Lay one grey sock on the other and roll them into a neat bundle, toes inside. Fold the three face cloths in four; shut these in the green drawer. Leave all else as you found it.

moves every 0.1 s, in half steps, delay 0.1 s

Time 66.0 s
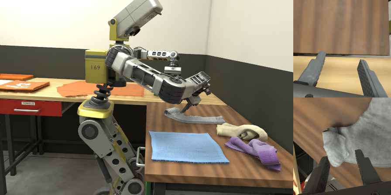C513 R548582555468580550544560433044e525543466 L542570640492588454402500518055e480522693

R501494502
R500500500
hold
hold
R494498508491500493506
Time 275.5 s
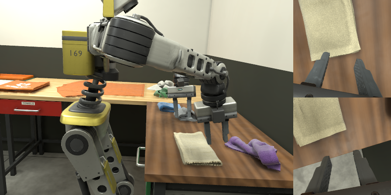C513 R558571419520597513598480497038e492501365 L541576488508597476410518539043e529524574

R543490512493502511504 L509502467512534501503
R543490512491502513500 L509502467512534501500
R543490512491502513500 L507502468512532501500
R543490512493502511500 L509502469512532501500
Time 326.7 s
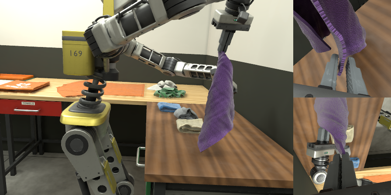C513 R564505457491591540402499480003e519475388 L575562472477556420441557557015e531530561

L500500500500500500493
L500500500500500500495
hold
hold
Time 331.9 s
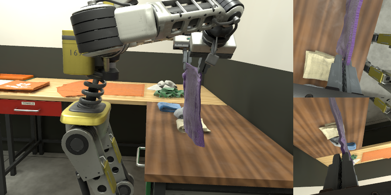C513 R542520428498571570400500498003e478497361 L540525485501597474400500498003e533485570

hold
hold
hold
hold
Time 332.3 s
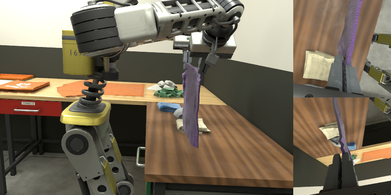C513 R542520428498571570400500498003e478497361 L540525485501597474400500498003e533485570

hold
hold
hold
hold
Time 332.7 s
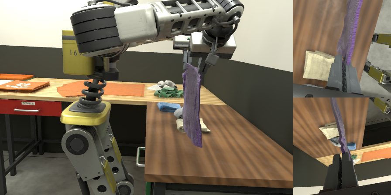C513 R542520428498571570400500498003e478497361 L540525485501597474400500498003e533485570

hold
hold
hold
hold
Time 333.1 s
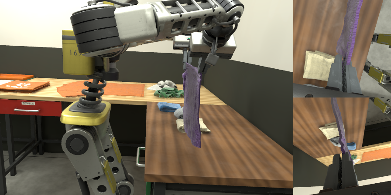C513 R542520428498571570400500498003e478497361 L540525485501597474400500498003e533485570

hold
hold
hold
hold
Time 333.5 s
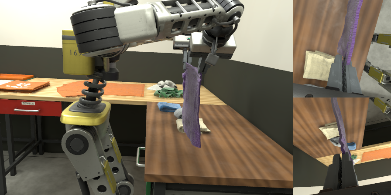C513 R542520428498571570400500498003e478497361 L540525485501597474400500498003e533485570

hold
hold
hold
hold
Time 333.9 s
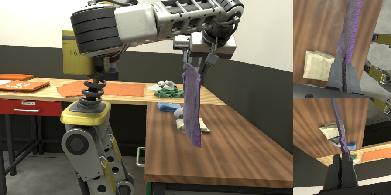C513 R542520428498571570400500498003e478497361 L540525485501597474400500498003e533485570

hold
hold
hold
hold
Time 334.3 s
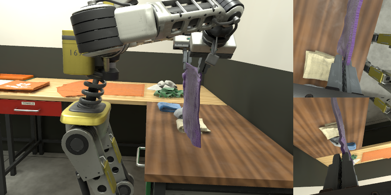C513 R542520428498571570400500498003e478497361 L540525485501597474400500498003e533485570

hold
R486514495 L486516501
R473530490 L472530499
R471536489 L470536499
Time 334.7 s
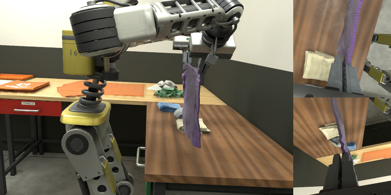C513 R541521428498571570400500498003e477497361 L539527485501597474400500498003e533485570

R477538490500500502500 L478538500500500502500e500510504
R489540491500500504500 L490540501499498506500
R501540492499500506500 L500538502501498510500
R516536495497500508500 L514536503501500510500
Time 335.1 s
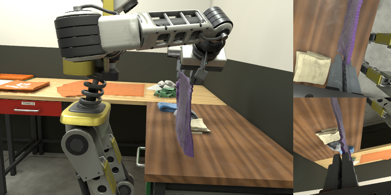C513 R536529427497570571400499498003e471500361 L534535485499596474400498498003e533488571

R528532497497500508500 L526532504501500510500
R536528497497500506500 L536528505499500508500
R540524498498502504500 L540524506499500508500
R543522496498502504500 L542522506501500508500
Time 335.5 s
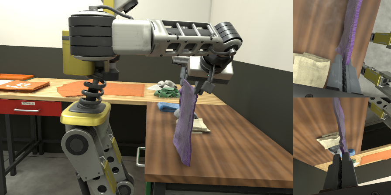C513 R541537427493570571400493497003e478499361 L539542485492596473400491498003e534494571

R545522496497500506500 L542522506501500508500
R545524496 L544524504501500506500
R544524498498502504500e543492514 L544524506e501510494
R544524498 L544524506502500502500
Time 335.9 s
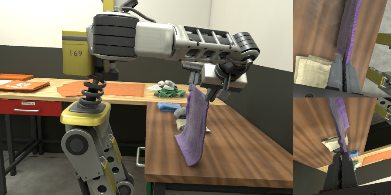C513 R550541427491570571401490497003e487499363 L548547485487595473401485498003e535498569

R545524496 L544524504
R543528496500500502500 L542526504500498504500
R542526498 L542526506
R542526498 L542528506
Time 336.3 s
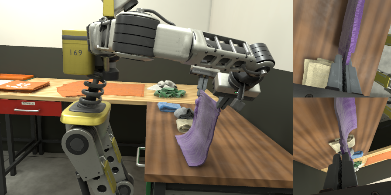C513 R560547427490570571401488498003e497499367 L557552485485595473401483498003e536501566

R543526496 L544528506
R543528496 L544528506502500498500
R540530498498500498500 L542530506502500496500
R536532497e532504521 L538532505
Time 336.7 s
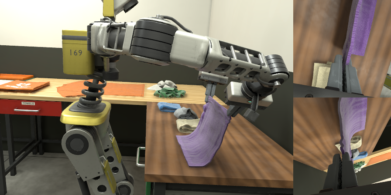C513 R568553427490570571401488497003e505501371 L566558485485595473401483498003e537505562

R532534497496502496500 L534534505501500494500
R524538496497502490500 L528538506501500484500e500506502
R514538495499500484500 L520538506502500478500
R509524495499500488500 L512524505501500484500
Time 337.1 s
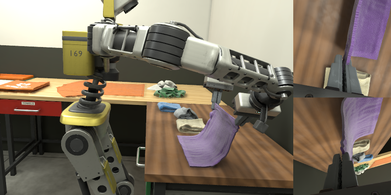C513 R575560428493570571400492498003e511503375 L573566486490596474401489498003e537508559

R505508494
hold
hold
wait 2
R486504497499500494500 L490504503501498490500
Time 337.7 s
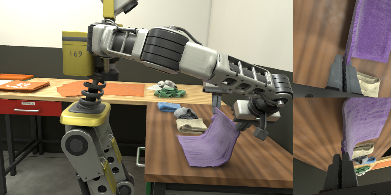C513 R576563427496570571400497497003e510505375 L574569486497596474400496498003e537508560

R474506498499500486500 L478506502502498480500
R468506499500500482500 L472506501502498474500
R468508497499500484500 L472506499502498476500
R468512497497500486500 L472510499500498480500
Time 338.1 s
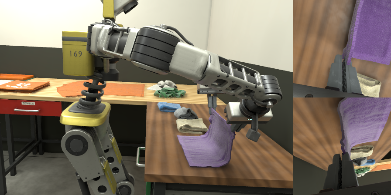C513 R571565428502571571400506497003e504505370 L570570485509596475400508497003e536507565

R468512495495500486500 L472510498500500482500
R468514495493500487500 L472512498502500482500
R470516493495500488500 L472514498501498484500
R470516493497500488500 L472516498499498484500
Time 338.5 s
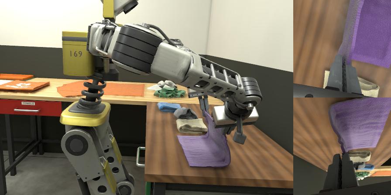C513 R564567427509572569401516497003e495505366 L564572485522594475403522497003e535507567

R470518495497500490500 L472516499501500484500
R470520497497500490500 L474518500501500484500
R472520496499500488500 L474520500501500484500
R472520496501500488500 L474520500501500484500
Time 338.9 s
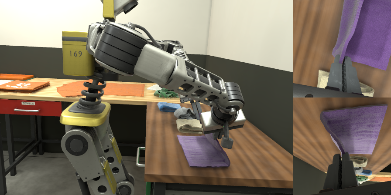C513 R558571427515572567403524496003e488505364 L557576484533591475406534496003e535509568

R472520498501500490500 L474520500501500484500e501512492
R474522498499500490500 L476520500501500486500
R476524496499500490500 L476522500501500486500
R476526496499500492500 L478524500501500486500
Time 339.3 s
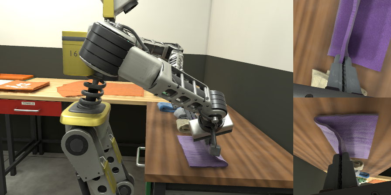C513 R552576426520571568405531496003e482505362 L552580484544587476410544496003e535513566

R476524498501500492500 L478524500501500486500
R476526498501502490500 L478526502501500488500
R478528496499502490500 L480526500501500488500
R478528496499500490500 L482526500501500486500
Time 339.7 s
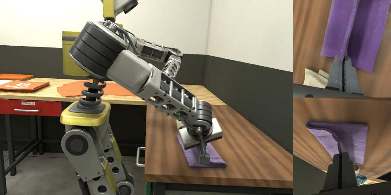C513 R547581426525569568407537496003e478505361 L547586484552582476415553496003e534519564

R482526496499500490500 L484526501501500486500
R490516497 L490516501
R496506498 L498506502500500496500
hold
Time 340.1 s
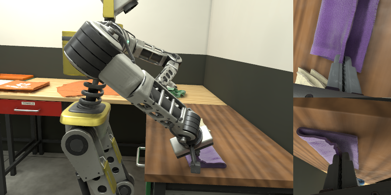C513 R543586426529567568410543496003e476505361 L543591483558578476420560497003e533525561

hold
R500502498500500498510 L500500502502498500510
R498504498500500498519 L500498502502498500519
R498504496 L502498502
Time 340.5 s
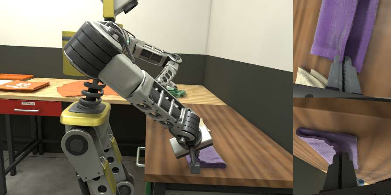C513 R543587426529567568410543496003e476505361 L543591483559577476420560496005e533525561

R496500496500500500521 L500494504
R497492484 L493488515
R499482472500500502526 L485480529500500500506
R501468470489502507500 L481468536e499476532
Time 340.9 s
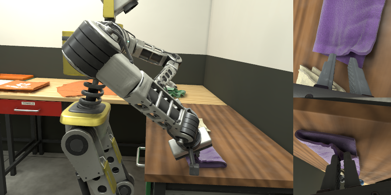C513 R542587424529567568410543496023e475505361 L543589485559577477420560496022e533524562

R504460476477502512503 L481458536500500500504e499470532
R509468495472496516500 L489460535502496500500e499472528
R513482511472486516504 L499468532504492502503
R518486520472480516500 L503474530506490503500
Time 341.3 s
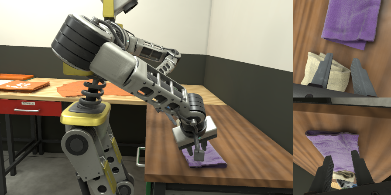C513 R543579419523578558407535490032e472503361 L539581493559577478420560496032e533519569

R518486522472480516503 L503474530506490503503
R514486523472480516500e571502514 L501474530506490503500
R512488523472480516500e576496521 L501474530506490503503
R512490525475476510500 L503476530506492501500
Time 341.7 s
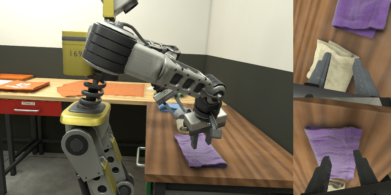C513 R546576424506590543407520470039e486504363 L539575500559579485419559492038e532514573

R510494527480472504504 L505474531508494501500
R510496527486468499500 L503476530510496501500
R509500529488466497500 L503476532510498501503
R507502531488466495500 L505476533510500501500
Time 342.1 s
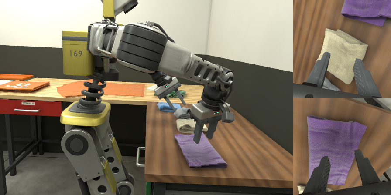C513 R549575429495596527415510449043e499504368 L540570506559580493419558492041e531510577

R505502531489466493504 L505478533510500499500
R505502531489464493500 L505478533510500499500
R505502531488464495500 L505478531510500501500
R505504531488466495500 L502488520
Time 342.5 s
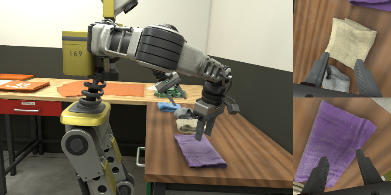C513 R550575436493598517432508427047e508504373 L541564514559581499419559496044e529505582

R507506531488466495503 L501496508502500500500
R505506529488466495500 L500500500
R505508529489464493500
R505512529493464493500e531494531
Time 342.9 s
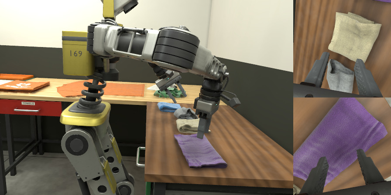C513 R551576443494600506453502412050e517504380 L541563516559581501419559498044e528503584

R503516528496464496500e526496526
R503518528498464496500 Le502490498
R501520528498464496503
R501522528501462494500
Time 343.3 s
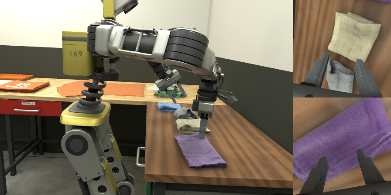C513 R552580449497600501480500402050e523504387 L541563516559581501419559498044e529502583

R502522526500466496500
R501514514500480498500 L500500500
R500504504
hold
